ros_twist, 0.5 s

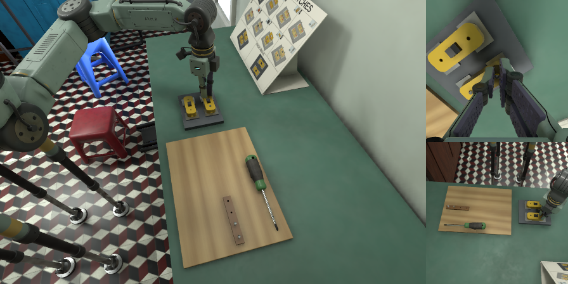R 677 214 55, -1 -1 -100, 47 88 -1, 7. Camera 650 -358 552, 5 58 -81, 99 -11 -2

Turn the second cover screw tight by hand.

twist: {linear: {x: 0.011, y: 0.006, z: 0.001}, angular: {x: -0.03, y: -0.03, z: -2.03}}
gripper: {position: 0.016}
